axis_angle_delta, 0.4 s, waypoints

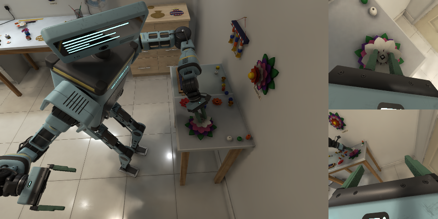R 202 -501 259, 89 31 -34, 29 -95 -9, 110. L 581 56 81, 46 -31 -83, -55 -84 1, 29. Base. Camera 606 -534 881, -24 58 -78, 94 33 -5

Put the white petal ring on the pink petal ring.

right position: 0.0 0.0 0.0
left position: 0.0 0.0 -2.4; rotation: 0.16 -0.96 -0.22 0.1; gripper: 2.6
base: 0.0 0.0 0.0
